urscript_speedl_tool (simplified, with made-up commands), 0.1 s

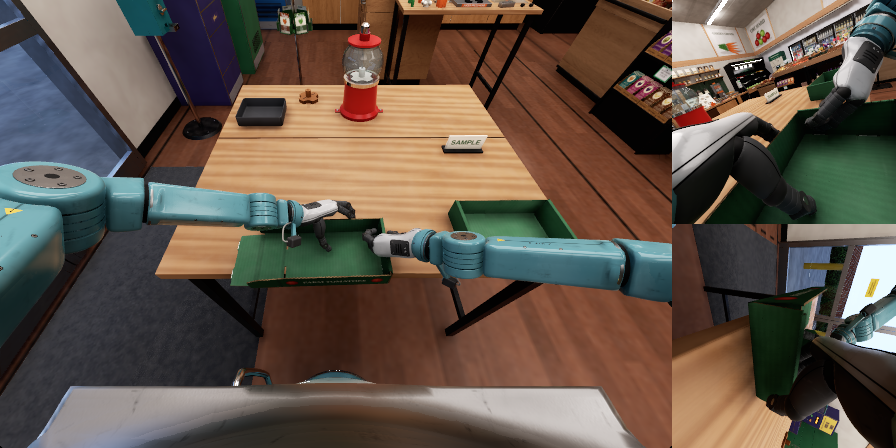R 118 521 347, -2 62 79, -99 8 -9, 24, tips 15 27 124, 23 66 125, 4 66 125. L 11 534 363, 46 88 -10, -65 25 -72, 90, tips 17 4 123, 21 -95 126, 4 -106 125. Base. Head 0 54. Camera 1423, 0 81 59, 100 0 0

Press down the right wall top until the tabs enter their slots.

right: speedl(in_tool([-0.011, -0.001, 0.024, 0.07, -0.57, -0.21]), a=5)
right: rq_move(181)
right: set_thumb([0.000, 0.000, 0.000])
right: set_index([0.000, 0.000, 0.000])
right: set_middle([0.000, 0.000, 0.000])
left: speedl(in_tool([0.000, 0.000, 0.000, 0.00, 0.00, 0.00]), a=5)
left: rq_move(15)
left: set_thumb([0.000, 0.000, 0.000])
left: set_index([0.000, 0.000, 0.000])
left: set_middle([0.000, 0.000, 0.000])
set_base([0.000, 0.000, 0.00])
set_head([0.00, 0.00])
